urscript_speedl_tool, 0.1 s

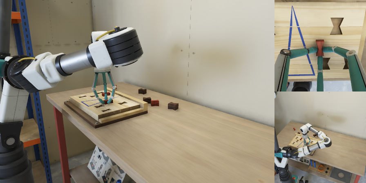R -160 305 970, 4 100 0, 10 0 -99, 17, tips 0 -15 199, 12 7 200, -13 7 199. Base. Camera 1215, -1 26 97, 100 2 0

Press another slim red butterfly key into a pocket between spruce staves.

speedl(in_tool([0.054, -0.010, -0.067, 0.00, -0.01, 0.13]), a=5)
rq_move(222)
set_thumb([0.000, -0.036, 0.000])
set_index([0.047, 0.025, -0.005])
set_middle([-0.029, 0.018, 0.000])
set_base([0.000, 0.000, 0.00])
